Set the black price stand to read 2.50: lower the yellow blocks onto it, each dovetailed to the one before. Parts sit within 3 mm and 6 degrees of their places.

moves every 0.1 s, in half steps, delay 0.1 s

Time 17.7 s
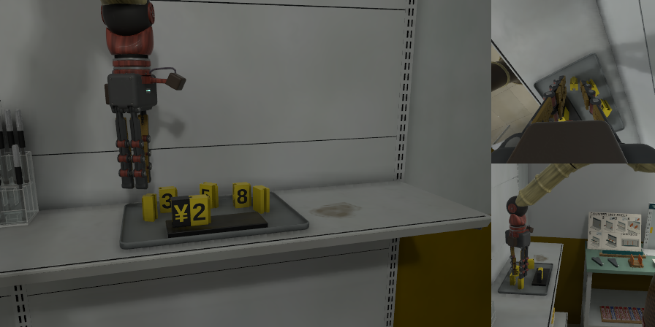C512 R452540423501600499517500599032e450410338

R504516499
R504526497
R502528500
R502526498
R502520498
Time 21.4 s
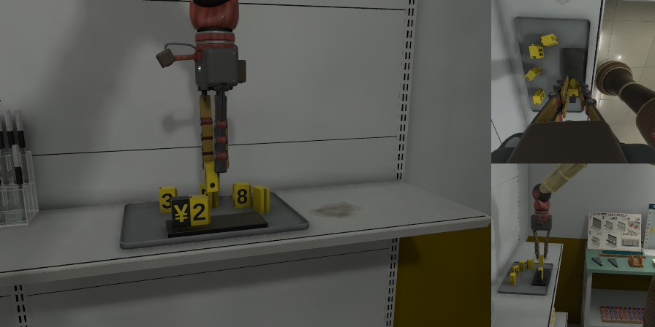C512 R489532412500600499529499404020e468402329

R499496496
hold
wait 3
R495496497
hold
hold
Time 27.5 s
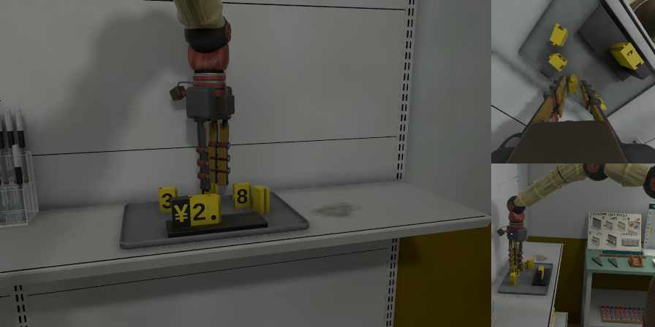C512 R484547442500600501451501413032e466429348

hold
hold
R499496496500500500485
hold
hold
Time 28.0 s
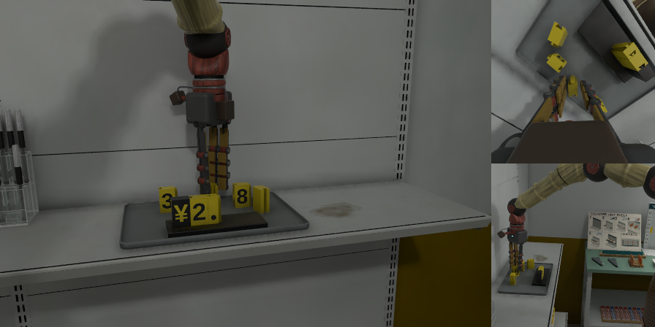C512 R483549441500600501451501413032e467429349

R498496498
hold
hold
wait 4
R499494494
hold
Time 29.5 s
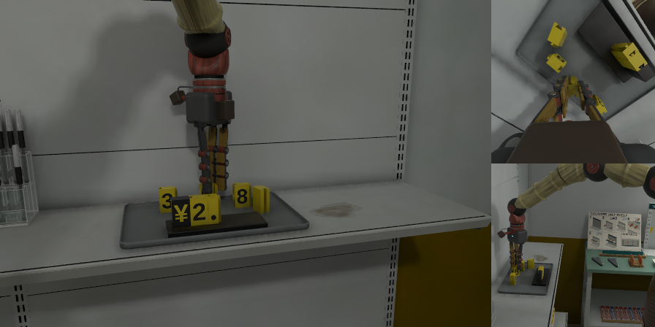C512 R484548441500600501452501412020e466428348

R514438455500468500500
R527418424500444500500
R541422395500420500500
R547442384498410498500
R536472404498426498500
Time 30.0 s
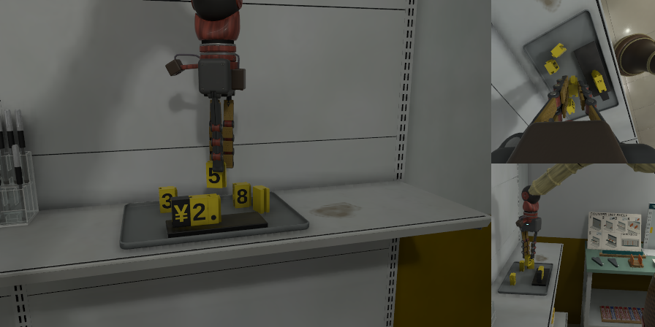C512 R490533424499600502495502400020e468411337

R522490439496452501500
R509500472496476501500
hold
hold
hold
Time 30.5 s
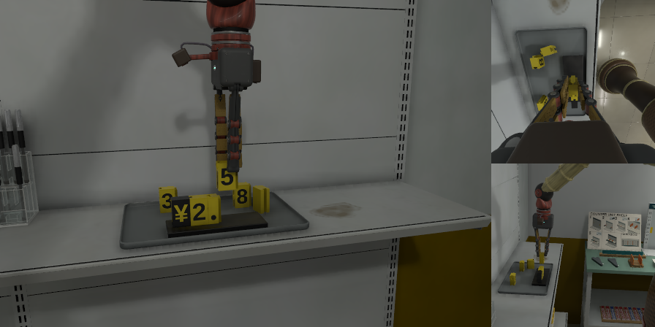C512 R494532414498600500525501403020e471403329

hold
hold
hold
R500496498
hold
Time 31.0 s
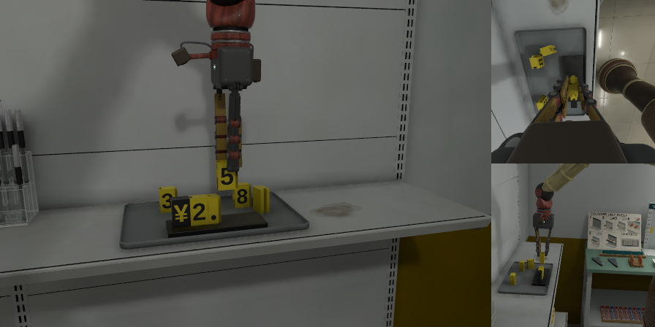C512 R494531413498600501525501403020e471403329

hold
hold
R497500496
R497504496
R497506496
R499506496
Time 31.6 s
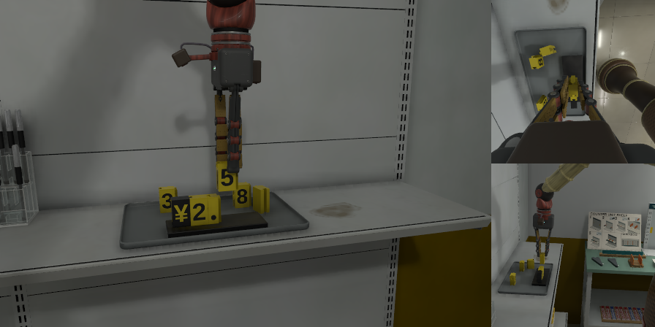C512 R494532413498600501525501403020e471403329

R497506496
R497506496
hold
hold
hold
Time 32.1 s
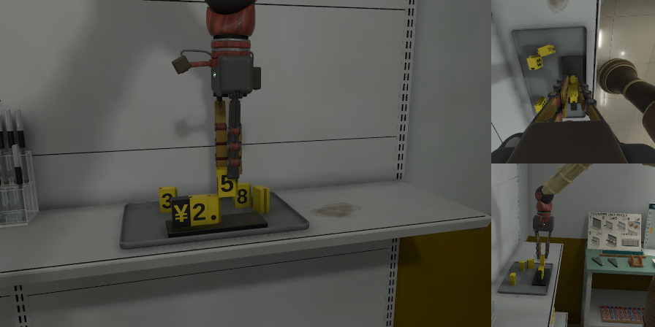C512 R494534413498600501525501403020e471404330

hold
hold
R498496498
R498498498
R498498498
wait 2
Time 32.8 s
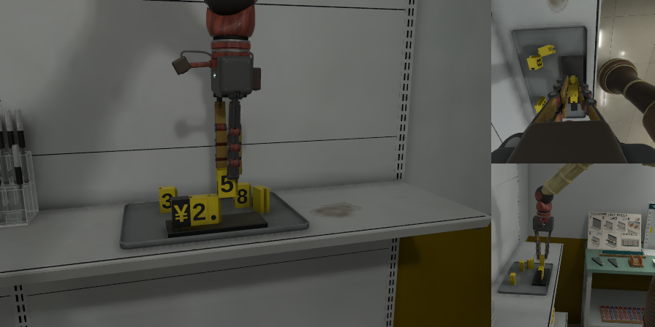C512 R494534413498600501525501403020e471405330

hold
R497504496
R498516498
R498530498
R498536498
R497534496
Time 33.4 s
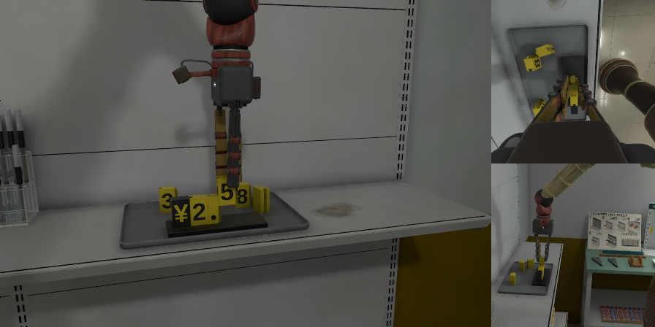C512 R494539413498600500525501403020e472407331

R497528496
R497516496
R497510496500500498510
R497504496
R497500496500500500500
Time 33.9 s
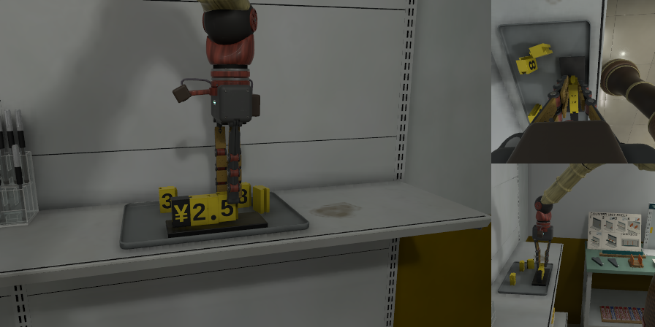C512 R494546413499600500525500403020e472411334

hold
hold
hold
hold
hold
R500488498
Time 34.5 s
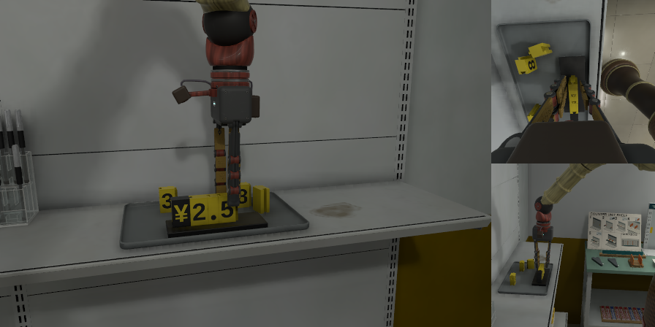C512 R494546413499600500525501403030e472411334

R500478498
R498466498502500500503
R498462498502498500500
R500468502500488500500
R503482508500474500500
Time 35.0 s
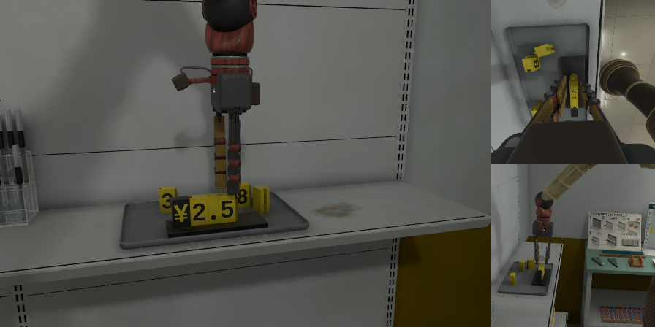C512 R494540414499600501526502403031e472408332

R509494517500454498500
R515496528500436498500
R518496535500416498500
R521496539502400498500
R524496543502390498500
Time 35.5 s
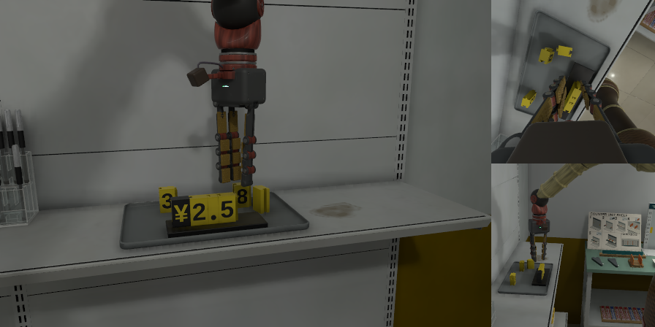C512 R498539422499600500579501438033e474413336

R524494545502388498500
R524496543502392498500
R521496541502398498500
R518498533502412498500
R513500526502430498500
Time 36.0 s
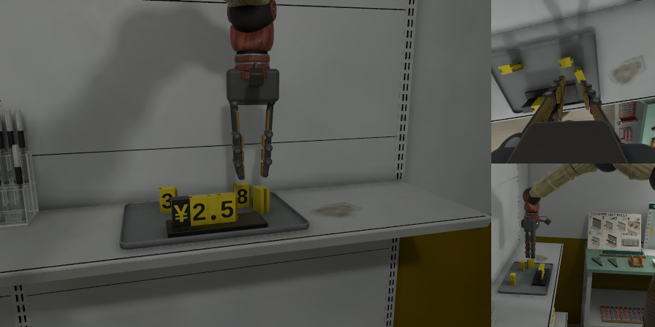C512 R504539432500600500598500519033e476421342

R509500515502452500500
R503500508500470500500
R502498502
hold
R497496496502500500500
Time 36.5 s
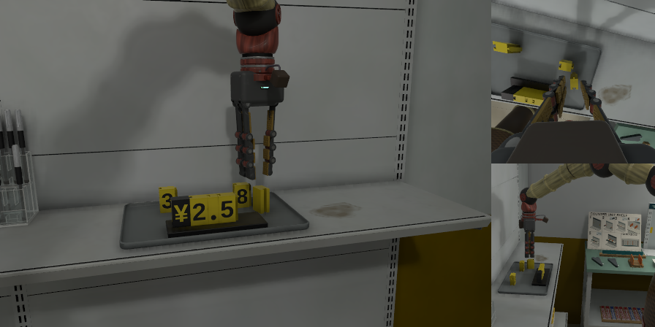C512 R506540436500600499587500549033e478426345

hold
R497496496
hold
R500508498
R500518498
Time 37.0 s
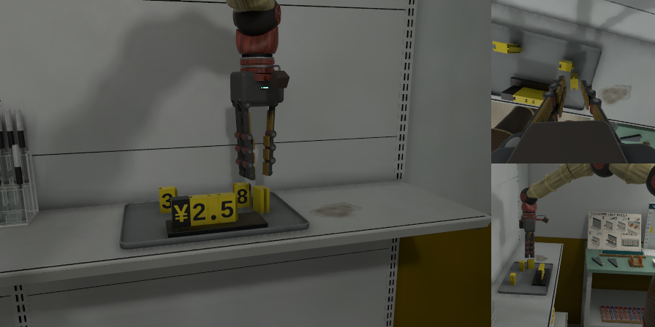C512 R506540436500600500587500549033e478426345

R499528496
R497528496
R497526496
R497522496
hold
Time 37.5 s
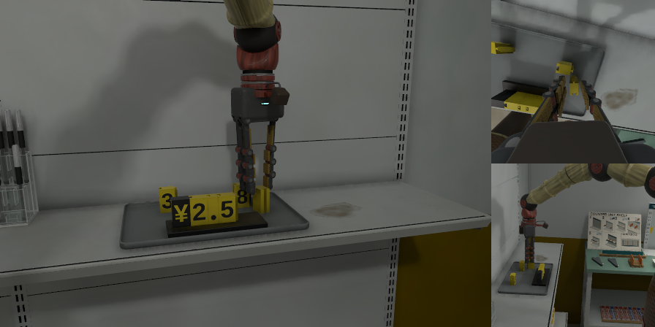C512 R506547436500600500587500549033e478430346

R499500496
hold
R497496496500500500484
hold
hold
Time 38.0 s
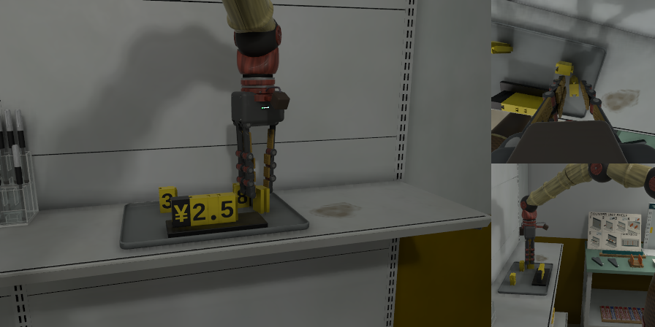C512 R506549436500600500587500549033e478431346

hold
hold
hold
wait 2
R499486496500502498500
R499476494500506498500
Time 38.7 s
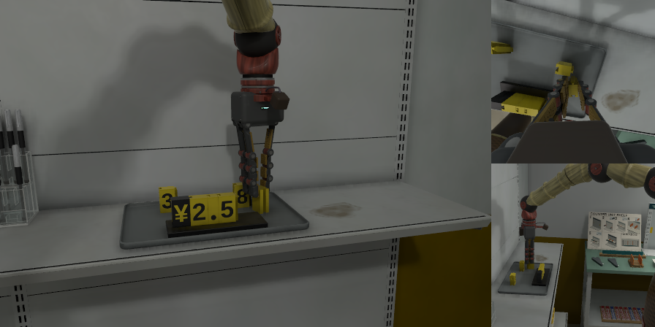C512 R506549436500600500587500549020e478431346

R496454490502516500500
R493440483500530500500
R494432477500550500500
R491436471500568500500
R491452463500586502500
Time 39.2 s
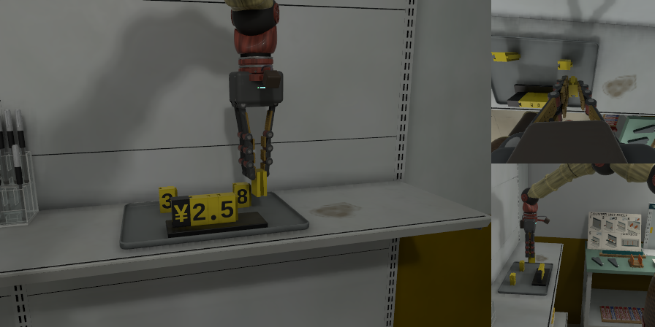C512 R506537433501600500597499523020e476419341

R488468457500600502500
R490486455500608502500
R488492455500608500500
R488496455500606502500
R489496459500600502500
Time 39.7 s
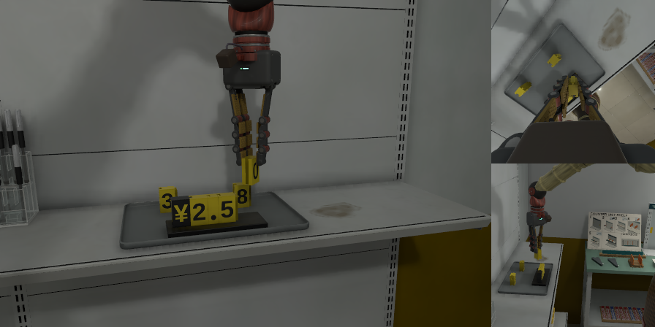C512 R503531424501600501584500445020e475411335

R492496465500584502500
R493496471498566500500
R495496481498544500500
R496494489500528500500
R497496492
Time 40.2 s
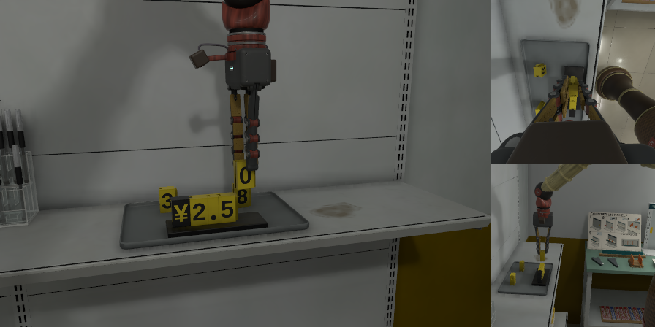C512 R502531416501600500531500405020e474406331

R497496494500504500500
hold
hold
R497500496
R499504496
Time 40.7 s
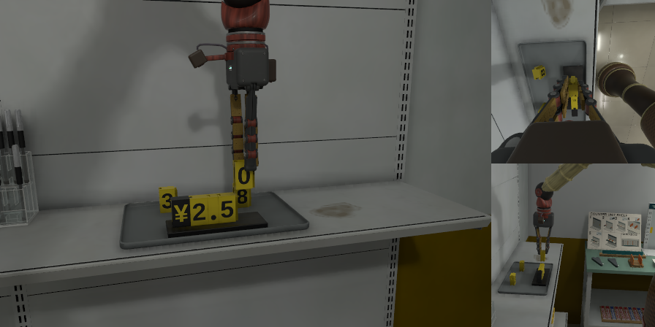C512 R501531415501600500525500403020e474406330

R499506496
R499506496
R497506496
R497506496500502500500
hold
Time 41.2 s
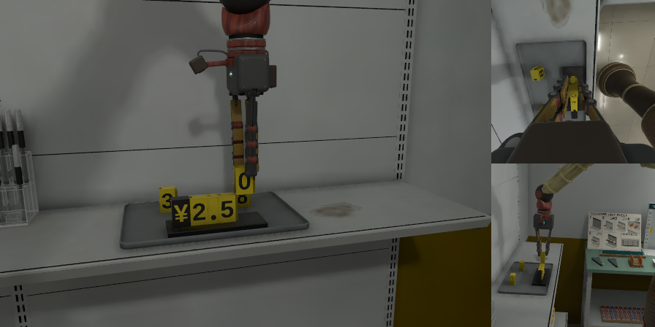C512 R501534415501600500525500403020e474407331

Re500502512
hold
hold
R497506496
R497516496
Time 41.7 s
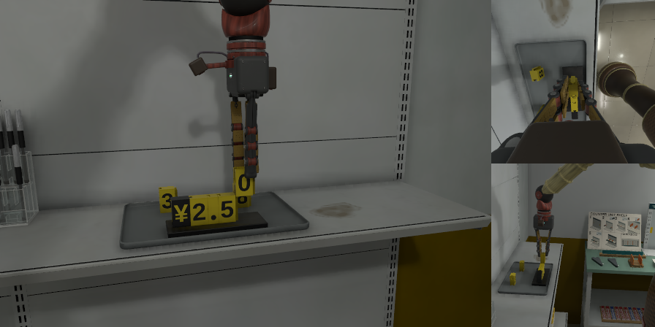C512 R501535415501600500524500403020e474407332

R497530496
R498536498
R498536498
R498526498
R497516496
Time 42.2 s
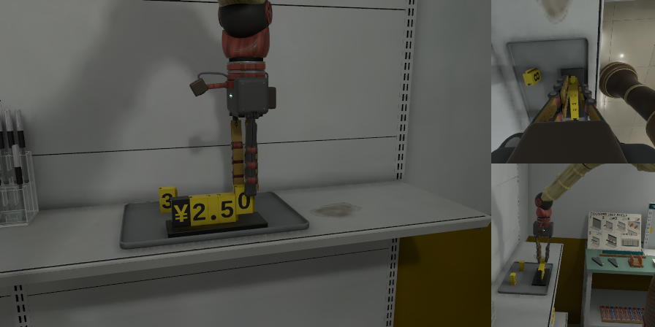C512 R501544415501600500524500403020e475412335

R497510494502500500509
hold
hold
hold
R498498498
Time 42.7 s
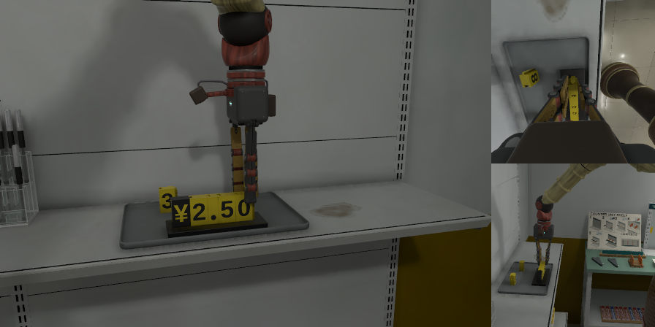C512 R501546415501600501524501403025e475412335

hold
hold
hold
R499476496500500500521
R499454496
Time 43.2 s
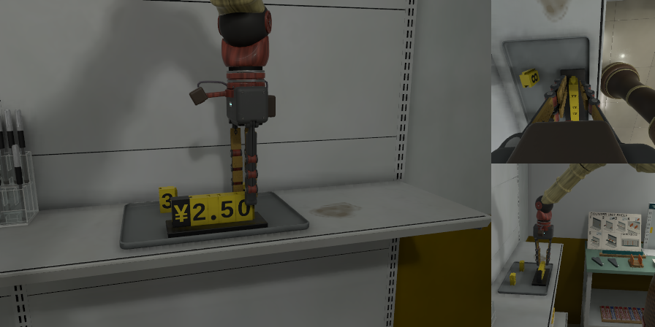C512 R501545415501600500524500403029e475412335

R501428492
R501420482
R504412475
R504420467
R505436471
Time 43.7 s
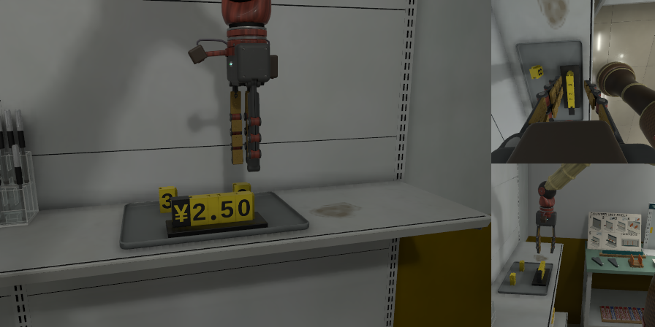C512 R502528412501600501524501403050e474402328

R504458477
R502478487
hold
hold
hold
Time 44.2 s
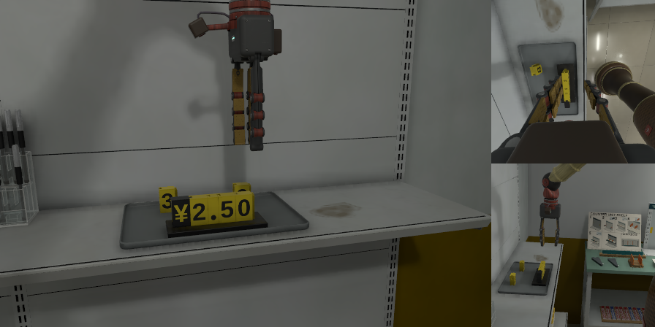C512 R503521408501600501524500403050e473397323

hold
hold
hold
hold
hold
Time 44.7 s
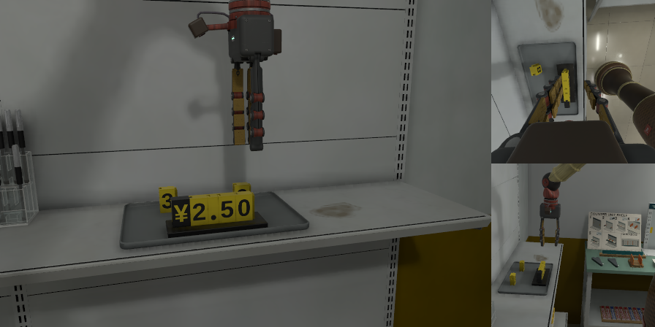C512 R503521408501600501524500403050e473396323

hold
hold
hold
hold
hold
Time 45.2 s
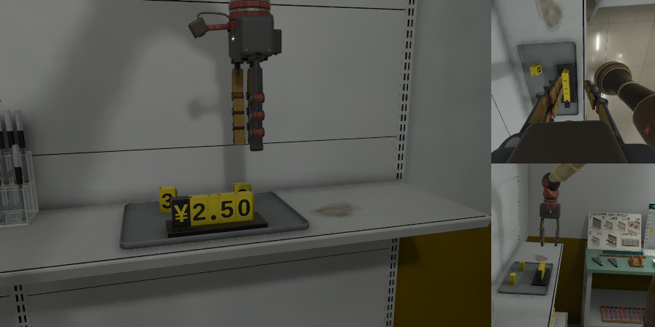C512 R503521408501600501524500403050e473396323

hold
hold
hold
hold
hold
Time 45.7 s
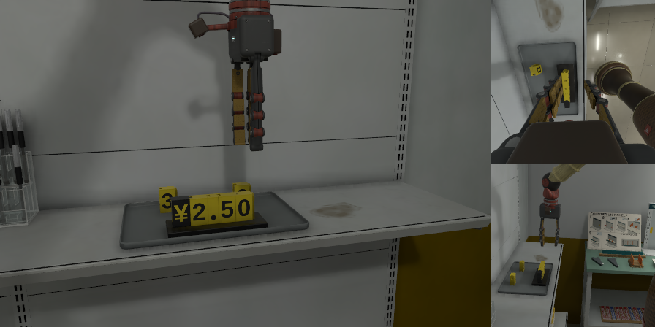C512 R503521408501600501524500403050e473396323

done
